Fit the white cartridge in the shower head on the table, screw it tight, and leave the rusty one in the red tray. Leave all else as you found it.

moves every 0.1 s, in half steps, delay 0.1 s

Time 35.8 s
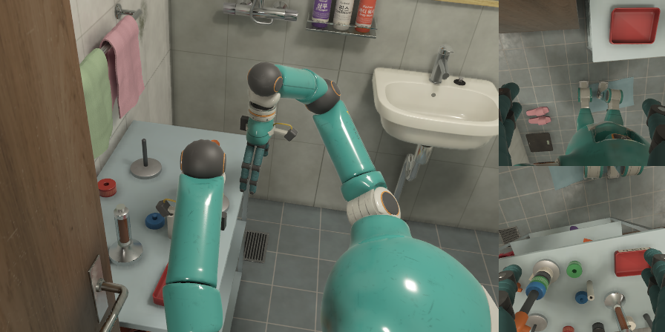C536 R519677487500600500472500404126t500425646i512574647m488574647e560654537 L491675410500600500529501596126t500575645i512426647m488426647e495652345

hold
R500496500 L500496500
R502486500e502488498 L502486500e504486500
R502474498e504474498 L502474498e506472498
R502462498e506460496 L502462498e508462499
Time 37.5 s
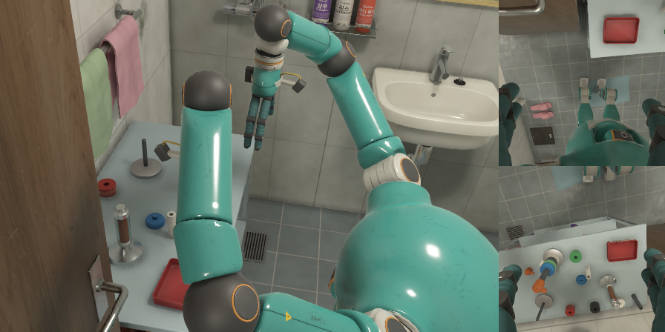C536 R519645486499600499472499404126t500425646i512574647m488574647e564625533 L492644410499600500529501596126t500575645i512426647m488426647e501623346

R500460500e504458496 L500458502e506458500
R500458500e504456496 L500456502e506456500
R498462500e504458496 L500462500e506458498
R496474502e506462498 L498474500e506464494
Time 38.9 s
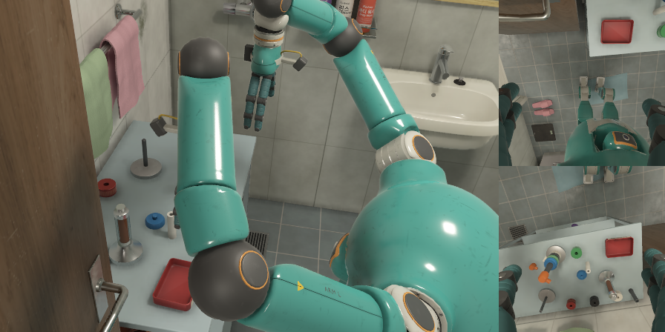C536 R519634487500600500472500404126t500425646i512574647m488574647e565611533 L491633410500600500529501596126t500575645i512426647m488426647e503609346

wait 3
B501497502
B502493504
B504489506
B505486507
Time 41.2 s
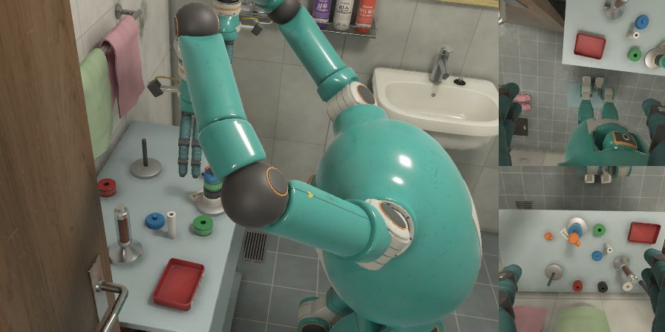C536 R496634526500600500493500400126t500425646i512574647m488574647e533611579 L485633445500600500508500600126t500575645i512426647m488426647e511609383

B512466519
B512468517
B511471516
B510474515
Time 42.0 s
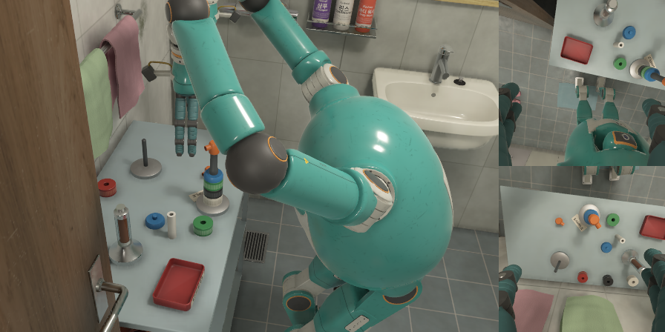C536 R484634541500600500502500400126t500425646i512574647m488574647e514611598 L480633460500600499498501600126t500575645i512426647m488426647e512609401

B504490506
B502494504
hold
hold
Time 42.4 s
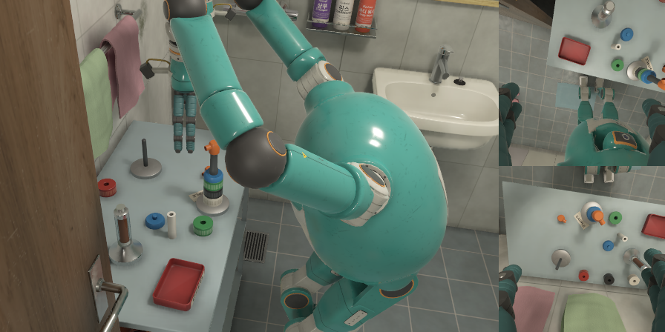C536 R481634543501600500504500400126t500425646i512574647m488574647e511611601 L479633462500600499497501600126t500575645i512426647m488426647e512609405

hold
hold
hold
hold
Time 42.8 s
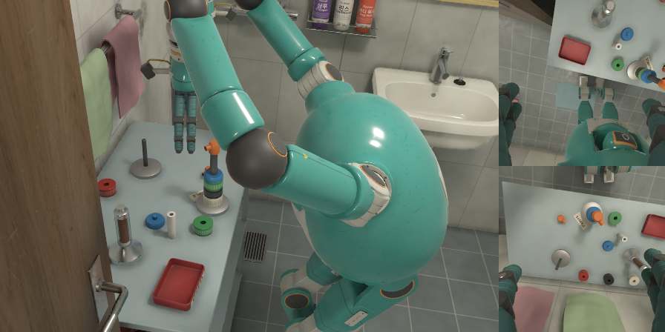C536 R482634543500600500504500400126t500425646i512574647m488574647e511611601 L480633462500600499497501600126t500575645i512426647m488426647e512609404

hold
hold
R488518493496492504500t500508500i500492500m500492500 L500500500500546500500t500492500i500509500m500509500e500500500
R477536484491484507500t500512500i500488500m500488500 L500500500500594500500t500488500i500512500m500512500e500500500
R468552478489476509500t500511500i500489500m500489500 L500500500500612500500t500489500i500511500m500511500e500502498
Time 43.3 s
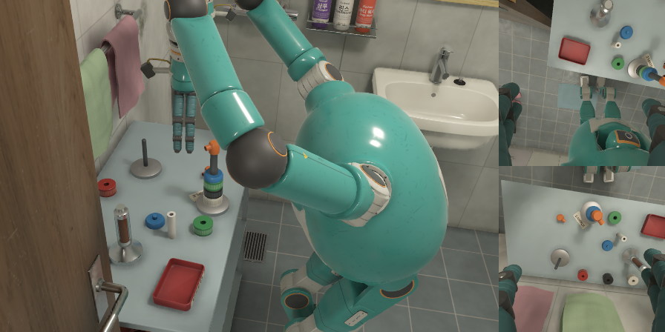C536 R481635542499600499506499400126t500427646i512572647m488572647e511612602 L480633462500600499509501600126t500574646i512428647m488428647e512609405

R462560473487470511500t500503501i500499500m500499500 L498502502500606500500t500491499i500511499m500511499e500500500
R460566471485470511500t500512502i500491502m500491502 L488518505500574500500t500493500i500511500m500511500e498502502
R458566471485470513500t500500499i500498499m500498499 L475536510500542500500t500494500i500511500m500511500e496504502
R458566471485468513500t500500498 L461556515500530500500t500494500i500512500m500512500e494502506
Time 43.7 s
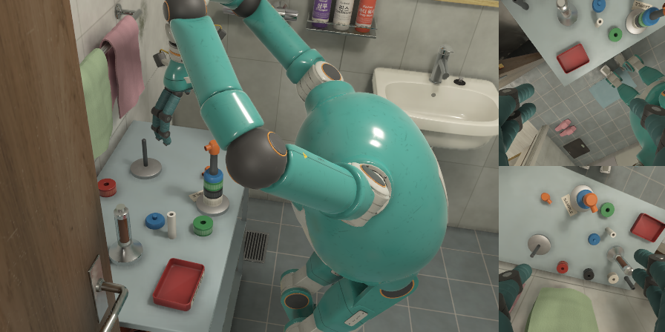C536 R473648537493599489526491404108t500437647i512563647m488563647e508618605 L479634462500600500572500569099t500560646i512444647m488444647e512609405

R458564471485468513500t500499499i500500499m500500499 L452568521500532500500t500493500i500512500m500512500e483512509
R458568471485470513500t500517501i500488501m500488501 L448576520500536500500t500493500i500512500m500512500e471528512
R458568471483470513500t500501500i500501500m500501500 L446578520502538500500t500492500i500512500m500512500e465536513
R458566471483468511500t500497499 L446578520502536502500t500491500i500505500m500505500
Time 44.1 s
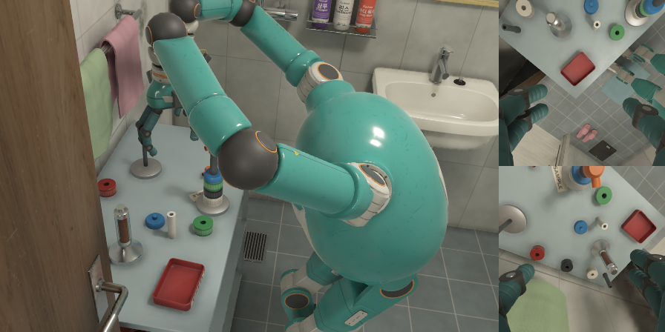C536 R464662530488596476549484414098t500442646i512557647m488557647e504627607 L469648466500600499587500549078t500552646i512457647m488457647e508612407

R458564471485468513500 L448576522500536502500t500491500i500505500m500505500
R458568471485470513500 L448578522500538500500t500491500i500504500m500504500
R458566471485470513500t500498500 L448576522500538500500t500490500
R458566471485470513500 L448574520502536502500t500496499i500504499m500504499
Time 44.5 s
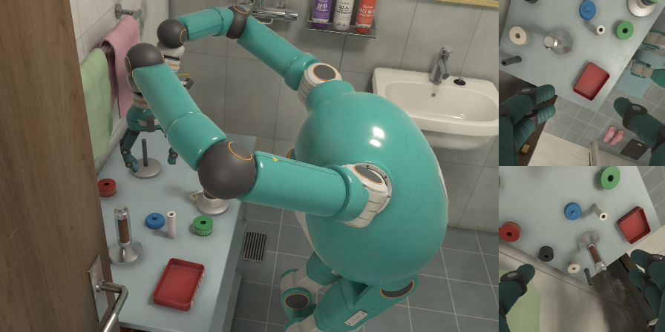C536 R455676523487592462569480430103t500440646i512560647m488560647e501637608 L458665471500600500597500523060t500542646i512464647m488464647e500621411

R458568473485470513500e481546491 L451572518502536502500t500486498i500512498m500513498
R458568471485470513500 L455570519500536500500t500498500i500502500m500502500e474536530
R460568471485470513500 L457568519500536500500t500488498i500507499m500507499e476532530
R460568469485468513500 L457562517500536502500t500503501i500494501m500494501
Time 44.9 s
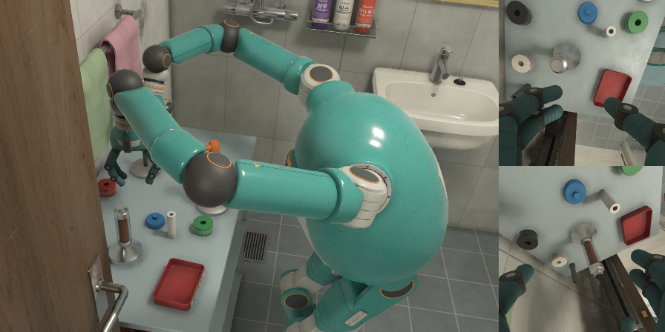C536 R446691516490586449584480450104t500439646i512560647m488560647e496647605 L447681475501600500600499495041t500531645i512472646m488473646e493631417

R462572465485468511500 L459560515500536502500i500495501
R469570462485472511500 L467546514500530502500
R479568460487474511500 L477536508500522500500e487532519
R489566457489476511500 L488518505502512500500i500499500
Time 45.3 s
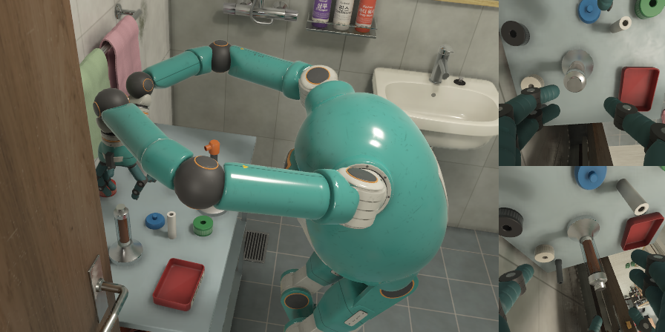C536 R438706509496578438595483472104t500439646i512560647m488560647e491661599 L439693478500600500596500470048t500533646i512468647m488468647e489638423

R493566455489480509500
R497564454491482507500 L500500498500500502500
R501560456491484507500e491542463
R503548464493486508500
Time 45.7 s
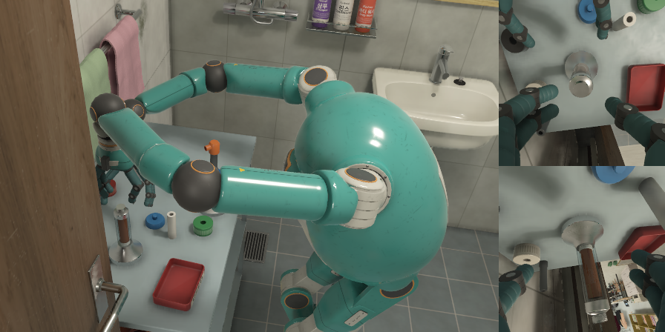C536 R436720499501573432599488489104t500439646i512560647m488560647e488673591 L437696479500600500594500465049t500534646i512467647m488467647e488641424

R502536476496490506500
R501518486
hold
hold
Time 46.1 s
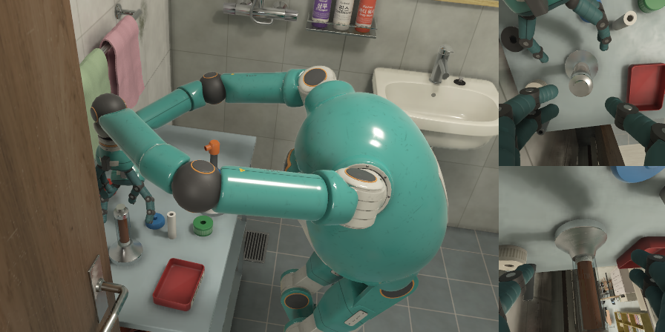C536 R436728493504571429600492497104t500439646i512560647m488560647e487679586 L437696479500600500594500465049t500534646i512467647m488467647e488641424

hold
R501516484t500502500 L498514500500510500500
R500532470t500506500i500497500m500497500 L498528500500522500500
R503542462500498500500t500501500i500499500m500499500 L498538500500528500500
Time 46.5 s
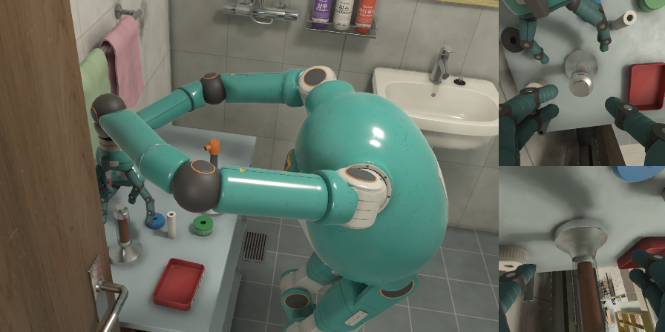C536 R436729492504571429600492497104t500439646i512560647m488560647e487680585 L437697479500600500593500463049t500534646i512467647m488467647e488641424

R501540462t500505501i500496501m500496501 L498540500500528500500
R502536466t500499500i500499500m500499500 L500544500500528500500
R502532472t500502500i500496500m500496500 L500542500500526500500
R502528474t500502499 L500538500500522500500
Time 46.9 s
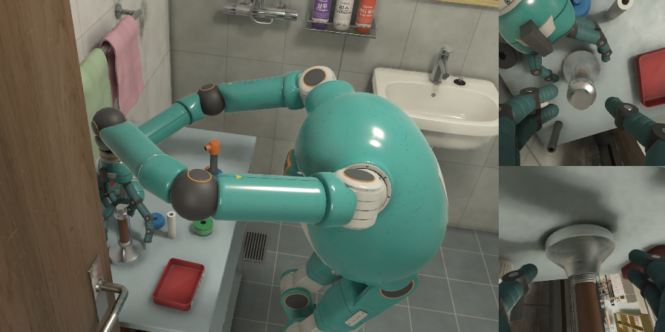C536 R437737484504571429600492498097t500443646i512557647m488557647e486685577 L437705479500600500583500444049t500534646i512467647m488467647e487646423

R502524478i500496500m500496500e498506478 L500530500500518500500
R501514486t500503500i500496500m500496500 L500518500500512500500
Rt500503500i500495500m500495500
Ri500496500m500496500
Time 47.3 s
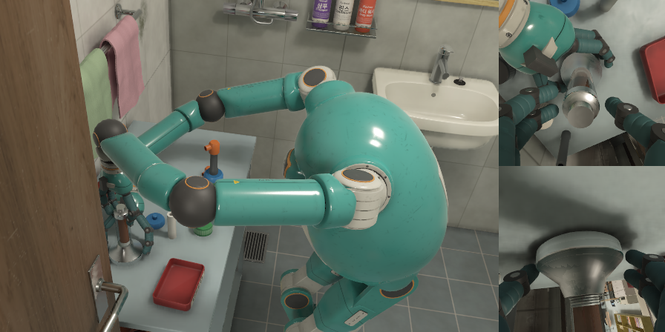C536 R437742480504571429600492498091t500445645i512553647m488553647e486687573 L437712479500600500575500433049t500534646i512467647m488467647e487649423

Rt500503500i500495500m500495500
Rt500503500i500495500m500495500
Rt500503500i500495500m500495500
Rt500499500i500501500m500495500
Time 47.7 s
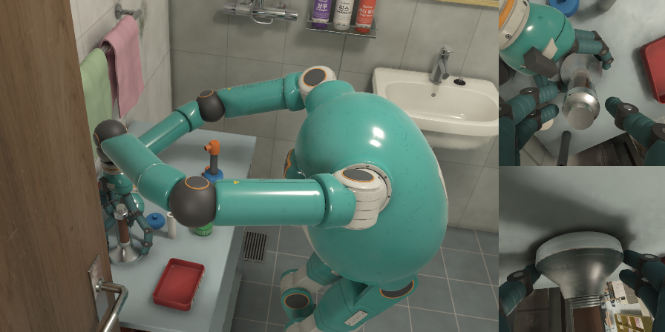C536 R437742480504571429600492498083t500448645i512549647m488548647e486687573 L437712479500600500574500433049t500534646i512467647m488467647e487649423

Ri500501500m500495500
Rm500495500
Rm500495500
Rm500495500
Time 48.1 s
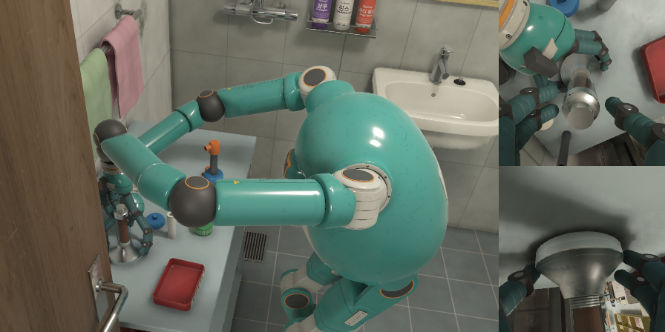C536 R437742480504571429600492498082t500447645i512549647m488542647e486687573 L437712479500600500575500433049t500534646i512467647m488467647e487649423

Rm500495500
Rm500495500
Rm500495500
Rm500495500 Lt500495500i500505500m500504500
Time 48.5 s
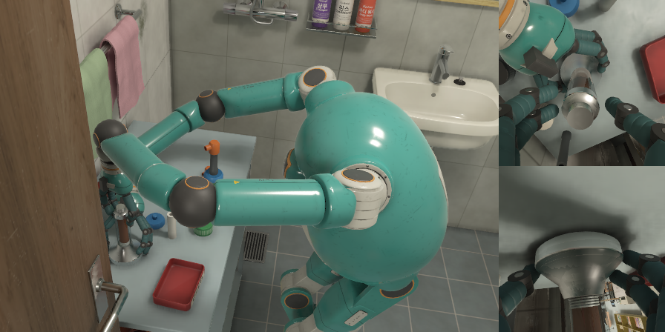C536 R437742480504571429600492498079t500447646i512549647m488536647e486687573 L437712479500600500575500433049t500534646i512467647m488467647e487649423

R500502500t500510500i500495500m500496499 L502500502m500505500
R500506500t500525498i500485499m500487497 Lt500495500i500505500m500505500
Rt500537494i500475497m500477494 Lt500494500i500506500m500505500
Rt500538493i500472497m500472493 L500500502t500494500i500506500m500505500
Rt500538492i500471496m500470492 Lt500494500i500506500m500505500
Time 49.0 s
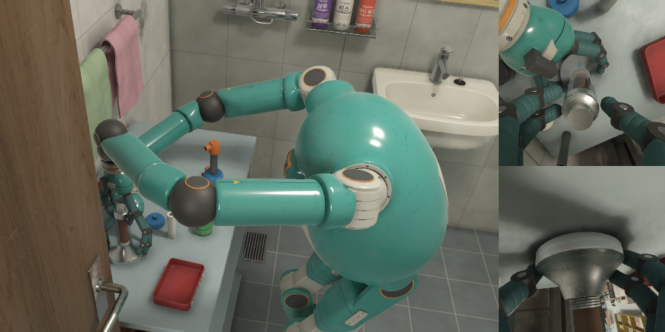C536 R437742480504571429600492498074t500451645i512547646m488536646e486687573 L437712479500600500575500433039t500528646i512472647m488472647e487649423

Ri500470496 Lt500494500i500506500m500505500
Lt500500499i500506500m500505500
Lt500500499i500501499m500505500
Lt500486495i500510496m500508497
Lt500473489i500518493m500516494
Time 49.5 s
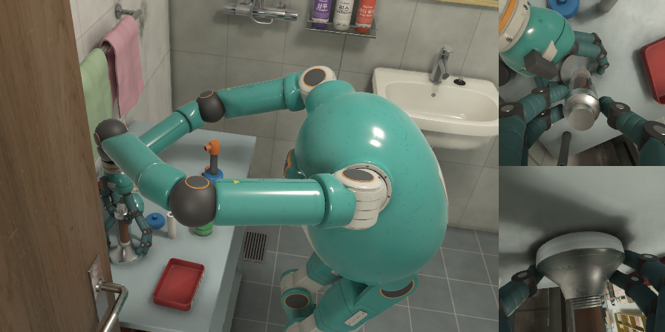C536 R437742480504570429600492498073t500452645i512547646m488536646e486687573 L437712479500600500575500433031t500526646i512478647m488478647e487649424

L500500500500496500500t500464483i500525490m500523490
L500498500500478500500
L500496500500454500500t500468484i500525490
L498496500500426500500
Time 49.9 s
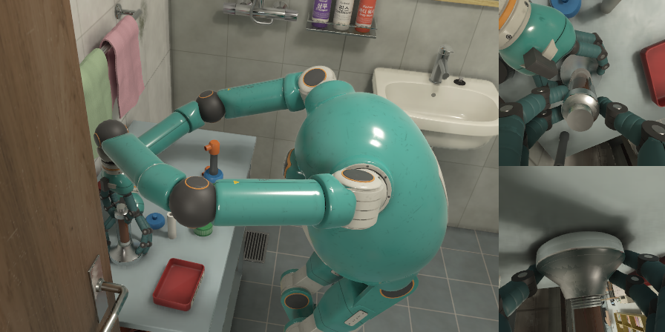C536 R437742480505570429600492498073t500452645i512547646m488536646e486687573 L437712479500600500579500438026t500522645i512479646m488479646e487650423

L498496498500406500500
L498496498500394500500
L500496500500392498500e502486502
L500498500500392498500
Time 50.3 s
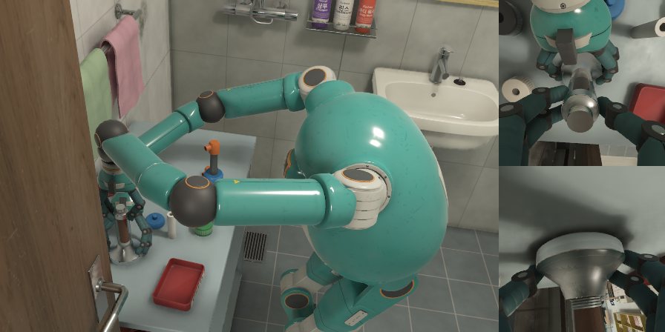C536 R437742480505570429600491498073t500452645i512547646m488536646e486687573 L437712479500600500600500497026t500522645i512479646m488479646e487649423

L500496498500390500500
L500496498500390500500
L500498500500392498500
L500498500500392498500
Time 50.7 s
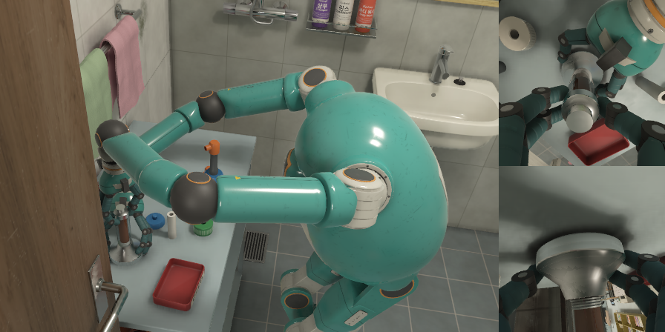C536 R437742479505570429600492498073t500452645i512547646m488536646e486687573 L437712479499600500571500570025t500522645i512479646m488479646e487647423

L500498500500392498500
L500498500500392498500e502484504
L500498500500392498500
L500498500500392500500
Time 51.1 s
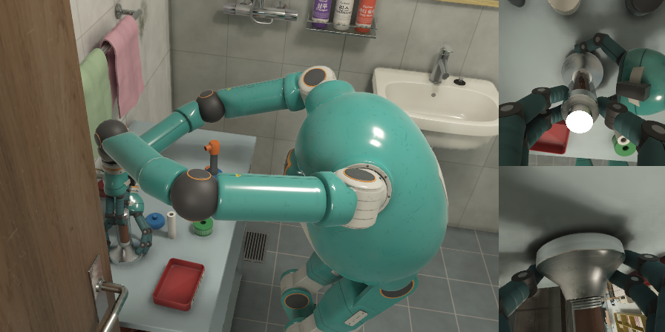C536 R437742479504570429600492498073t500452645i512548646m488536646e486687573 L437712479500600500500500600025t500522645i512479646m488479646e487645424

L502498500500392500500
L502498500500392498500
L500498502500392498500
L500498502500392500500
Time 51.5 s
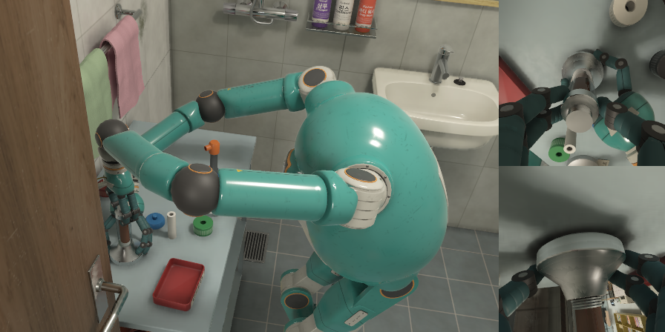C536 R437742479504570429600492498073t500452645i512548647m488536646e486687573 L438712479500600500428500569025t500522645i512479646m488479646e488643424

L500498502500392500500
L500496500500394500500e502484506
L500496500500394500500
L500498502500392500500
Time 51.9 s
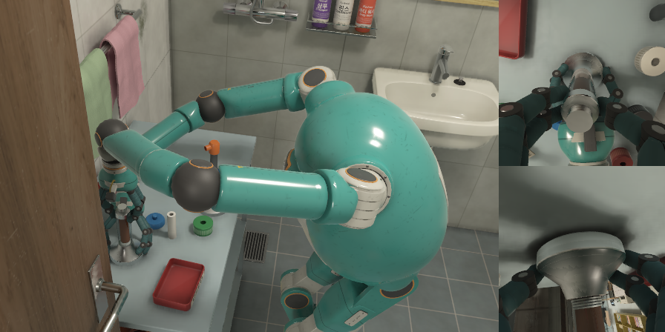C536 R437742479504570429600492498073t500452645i512548647m488536646e486687573 L438712479500600500400500497025t500522645i512479646m488479646e488641425

L500498502500392498500
L500496500500392498500
L500496500500392500500e503478508
L500496502500392500500
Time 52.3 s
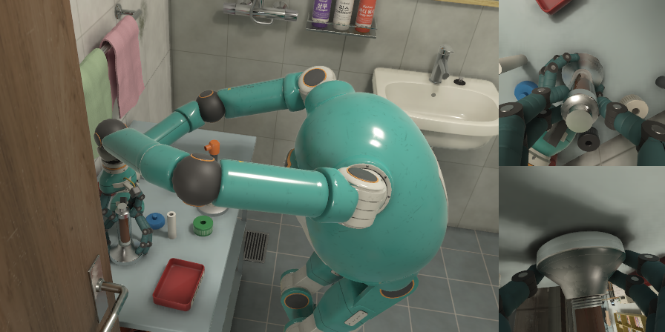C536 R437742480504570429600492498073t500452645i512548647m488536646e486687573 L437712479501600500432500427025t500522645i512479646m488479646e488638426

L500496502500392500500
L498496500500392500500
L498496500500398500500t500476489i500519493m500518493
L498496500500422500500t500491497i500507498m500506498
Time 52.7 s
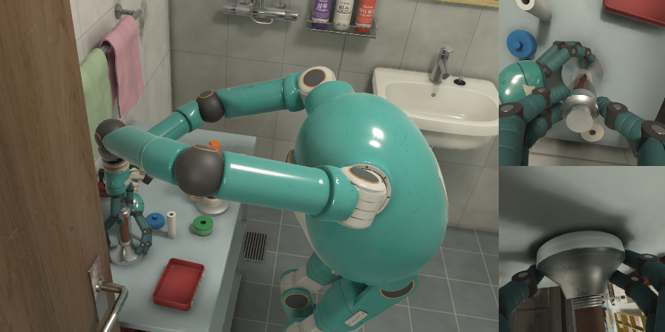C536 R437742480504570429600492498073t500452645i512548647m488536646e486687573 L437712479500600500505500400025t500522645i512479646m488479646e489635428

L498496500500450500500t500501500i500499500m500499500
L500498500500464500500t500502500i500498500m500498500
L500498500500466498500t500502500i500497500m500497500e501486510
Re500498498 L502500502498468498500t500503500i500496500m500496500e509460535
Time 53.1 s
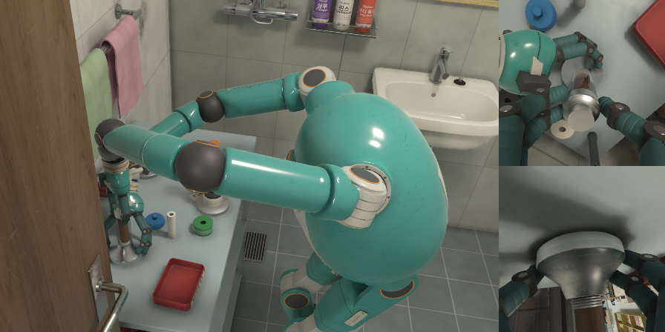C536 R437742480504570429600492498073t500452645i512548647m488536646e486687573 L437711479499600500548501412030t500525646i512478647m488478646e489633429

L502500502498468500500t500507500i500491500m500492500e516438561
L500502500500474500500t500507500e518446555
Li500495500
L498500498t500501500
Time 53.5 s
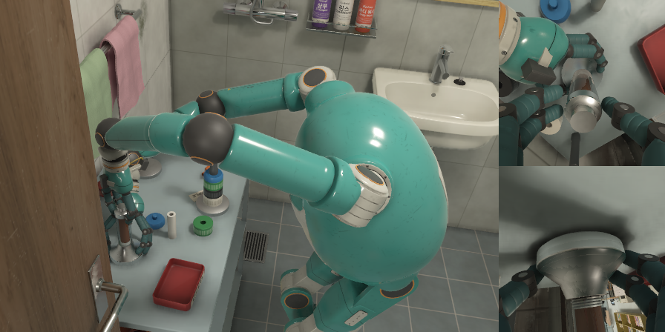C536 R437742480504570429600492498073t500452645i512548647m488536646e486687573 L437711479500600500567500425043t500531646i512471647m488471646e492623438

hold
hold
L500500500500546500500
L500500498500592500500
